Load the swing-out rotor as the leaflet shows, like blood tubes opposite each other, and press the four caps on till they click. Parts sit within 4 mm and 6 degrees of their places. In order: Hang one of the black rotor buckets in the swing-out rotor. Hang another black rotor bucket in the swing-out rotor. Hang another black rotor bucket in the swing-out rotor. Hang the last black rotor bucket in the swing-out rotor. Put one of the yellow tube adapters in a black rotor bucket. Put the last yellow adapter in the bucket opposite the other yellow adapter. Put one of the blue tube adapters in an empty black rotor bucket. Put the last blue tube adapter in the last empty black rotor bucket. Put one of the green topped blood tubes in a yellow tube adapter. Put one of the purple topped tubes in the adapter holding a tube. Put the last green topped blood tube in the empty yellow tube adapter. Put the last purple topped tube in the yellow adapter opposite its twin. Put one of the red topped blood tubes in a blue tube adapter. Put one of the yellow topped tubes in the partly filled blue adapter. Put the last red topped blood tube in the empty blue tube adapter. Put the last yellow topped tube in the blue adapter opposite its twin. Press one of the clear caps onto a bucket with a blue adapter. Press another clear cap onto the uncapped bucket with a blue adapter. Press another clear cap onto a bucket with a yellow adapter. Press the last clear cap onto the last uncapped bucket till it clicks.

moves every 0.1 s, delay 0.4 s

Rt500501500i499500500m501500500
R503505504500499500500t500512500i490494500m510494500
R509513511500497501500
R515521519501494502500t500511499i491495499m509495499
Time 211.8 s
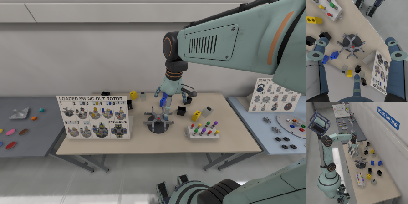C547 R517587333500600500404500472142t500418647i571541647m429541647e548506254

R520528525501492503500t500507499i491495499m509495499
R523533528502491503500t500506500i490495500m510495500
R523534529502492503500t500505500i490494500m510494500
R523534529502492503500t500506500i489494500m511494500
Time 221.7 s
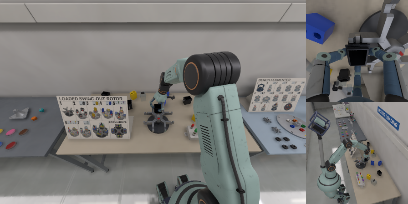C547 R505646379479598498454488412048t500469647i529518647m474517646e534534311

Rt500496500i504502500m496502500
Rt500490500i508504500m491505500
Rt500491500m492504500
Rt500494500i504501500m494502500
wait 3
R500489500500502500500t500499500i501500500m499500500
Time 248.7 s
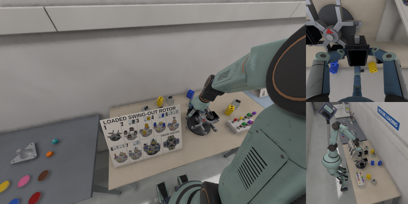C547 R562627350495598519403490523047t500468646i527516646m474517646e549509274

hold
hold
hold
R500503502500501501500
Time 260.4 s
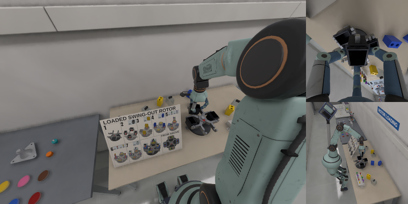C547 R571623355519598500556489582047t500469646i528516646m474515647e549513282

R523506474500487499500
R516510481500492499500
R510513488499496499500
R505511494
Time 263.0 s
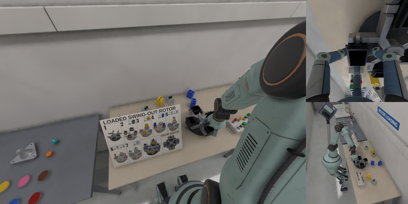C547 R591646333520598508522488597049t500468646i528517646m473516646e556514284

Rt500496500i504502500m496502500
Rt500491500i508504500m491505500
hold
Ri504502500m495503500
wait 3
R500488500500499500500t500505500i496497500m504497500
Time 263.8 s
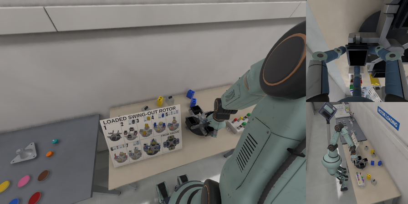C547 R591646333520598508522488597066t500459646i535521646m465521646e556514284

R503476502500498500500
R517474512498493501500t500505500
R531479524497489502500t500502500i498499500m503499500
R539488531497487502500t500505499i493496499m507496499
R542493533497486502500t500502500i498499500m503499500
R543496533497486502500t500500501m499500500
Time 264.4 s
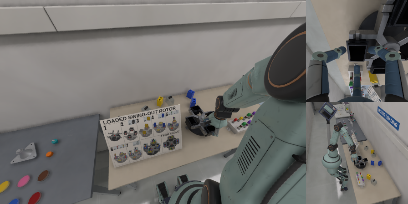C547 R593639334519598508519488597058t500463646i532519646m468518647e555512280

R542498533497486502500t500498501i502501501
R542499533497486502500m498501500
R543499534498486502500
R542499533498487503500
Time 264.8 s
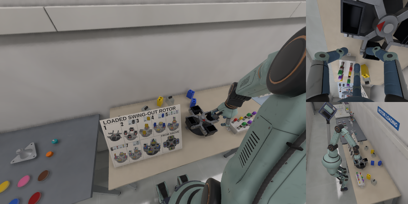C547 R610634348514599506500494600049t500467646i528516646m472516646e565518290

R543500533498487503500
R542502533498487503500
R540504532499487503500
R534509528499488503500
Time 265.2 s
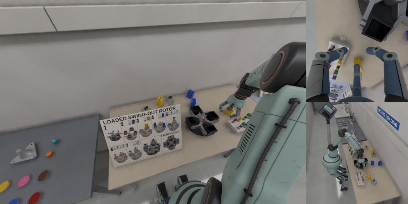C547 R628634363508600504479498598054t500465647i530517647m470517646e579530302

R527514522499491502500
R518518514500494501500
R509519507
R503514503501499500500
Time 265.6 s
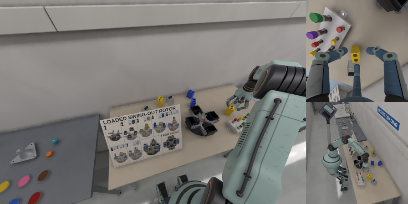C547 R645635377502600501460500592054t500465647i530517647m470517646e594550312

R501508502
R500504500
R500502500
hold
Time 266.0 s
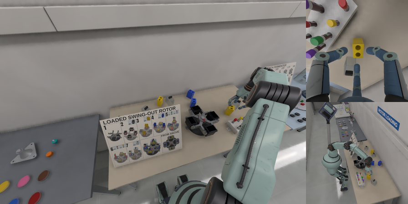C547 R652643382500600500453500588054t500465647i530517647m470517646e599561316

hold
R500501502
R500503503500500499500
R500505504
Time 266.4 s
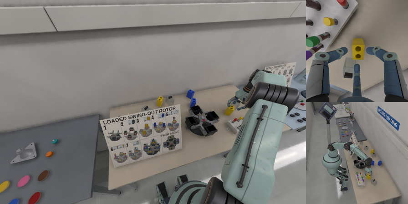C547 R652644382500600501453499588054t500465647i530517647m470517646e599561316

R499506503499500500500t500506500i495497500m504498501
R499511502
R500515501t500506500i495497500m504498500
R500514500t500506500i495497500m505497500
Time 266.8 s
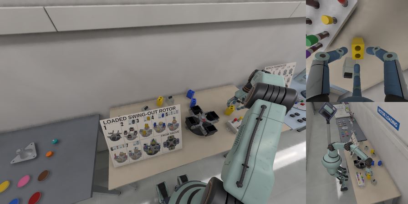C547 R652645383501600501453500588054t500465647i530517647m470517646e599562317

R500508500t500506500i495497500m505497500
R500504500t500501500i495497500m505497500
Rt500503499i497498499m503498499
Rt500506497i493495497m507496497
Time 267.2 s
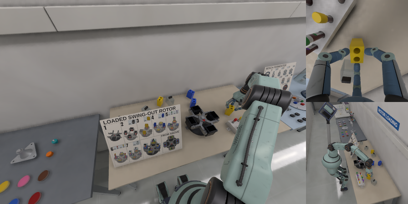C547 R652651384500600500453501588042t500472647i525514647m474515647e600566318

Rt500509497i491494496m509495496
Ri491494496
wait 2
R500489500500501500500
R500476500500503500500
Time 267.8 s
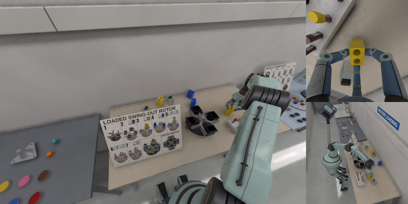C547 R652652384500600500453500588037t500474647i523514647m477513647e600566318

R498462500500507500500
R493455499500510500500
R483455498500511500500
R472460497500512500500
R463470496500512500500
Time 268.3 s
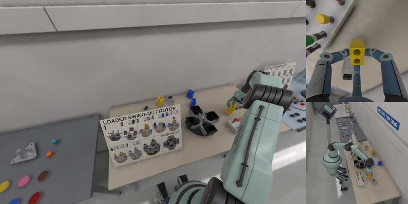C547 R651642384500600500458500591037t500474647i523514647m477513647e599562317

R455479495500512500500i492493496
R452488495499512501500
R450493495499512501500
R449495495500512500500
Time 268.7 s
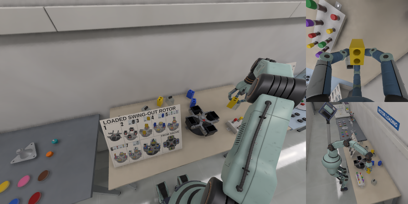C547 R640625382501600500475500597037t500474647i523514647m477513647e590547313

R450495494500511500500
R450496494500511501500
R450497495499512501500
R451497495499512501500
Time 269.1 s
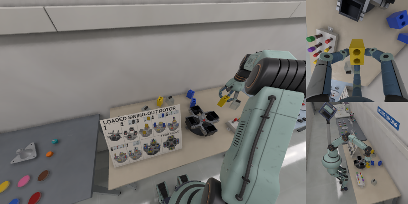C547 R619621380501600500493500600037t500474647i523513647m477513646e576534308

R454497495500511501500
R459498496500509501500
R465500497500508501500
R474504498500505501500
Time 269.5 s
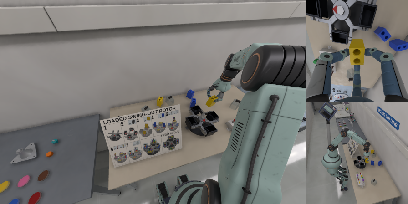C547 R597620377501600500511500599037t500474647i523513647m477513646e565526302

R481507498
R490507499500501500500
R497505499
R500503499
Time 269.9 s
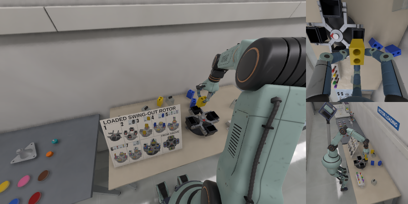C547 R581620376501600500522500598037t500474647i523513647m477513646e558523299

hold
hold
R500504500498500501500i492493496m507495497
R500507500497501501500
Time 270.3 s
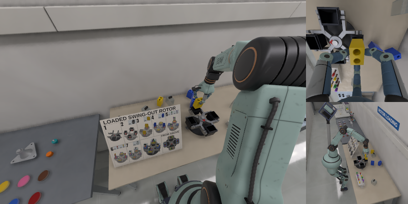C547 R579623375501600500523500597037t500474647i523513647m477513646e557523299

R500508500
R500508500
R500510500
R500513500
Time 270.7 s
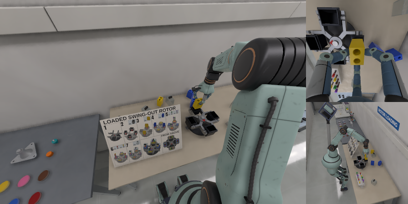C547 R579624375500600497524503597037t500473647i523513647m477513646e558524301

R500518500
R500521500
R500521500
R500519500
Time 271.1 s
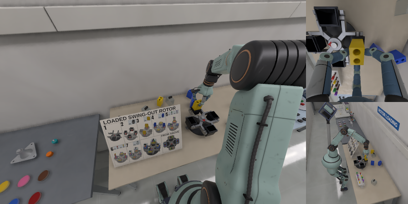C547 R579629375500600497524503597037t500473647i523513646m477513646e558525303

R500515500m506496498
R500509500
R500504500
hold
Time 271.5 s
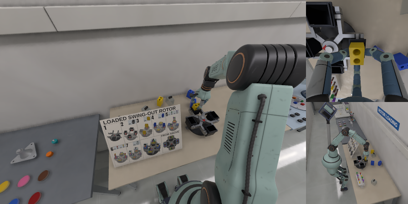C547 R579638375500600497524503597037t500473647i523513646m477513646e559528306

hold
Rt500504499i496496499m503498499
Rt500501500i499500500m501500500
Rt500498500i502501500m498501500
Rt500496500i504502500m496502500
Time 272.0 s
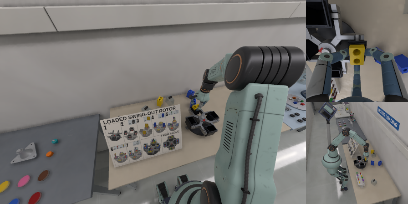C547 R579640375500600497524503597038t500473647i523513646m477513647e559529307

Rt500492499i507504500m494503499
Ri508504501m495503500
Rt500496500i508504501
Ri502501501
R500500500t500501500i499500500
hold
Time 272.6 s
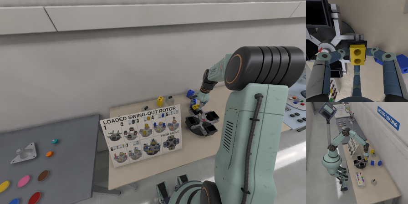C547 R579641375500600497524503597051t500466647i529516646m472516646e559529307

hold
R498488501500499500500t500499500
R493477503500497500500t500499500
R477481510500491500500
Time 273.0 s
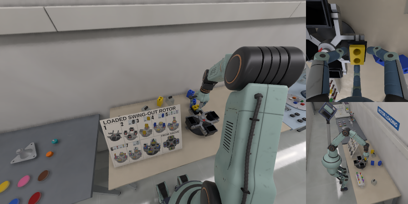C547 R579641375500600497524503597053t500465647i531518647m470517647e559529307

R460491519500485500500
R452498524501483501500
R450501525501482501500
R451502524501482501500
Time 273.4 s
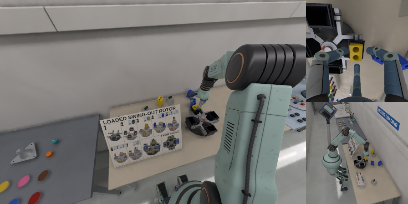C547 R574634377500600497517503598054t500465647i530518646m470517647e557527306

R451502523501483501500
R450503524501482500500
R450503524501482500500
R451504524501483501500
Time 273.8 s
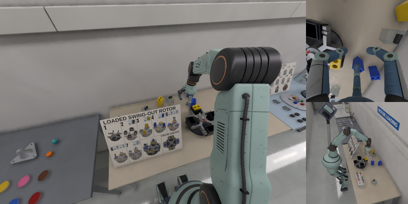C547 R553634387500600498491502600054t500465647i530518646m470517647e549532311

R454505523501483501500
R459507520501485501500
R465510517501487500500
R475514512501491500500
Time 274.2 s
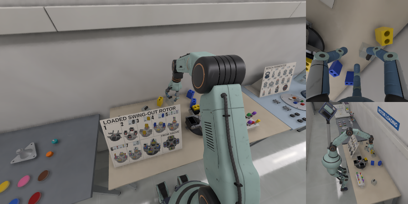C547 R531635397500600499465501594054t500465647i530518646m470517647e540540318

R484516508501495501500
R493513504
R498509501
hold
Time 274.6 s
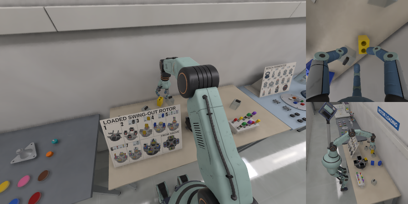C547 R515640405501600500447501585054t500465647i530518646m470517647e533550324

R500502500
hold
hold
hold
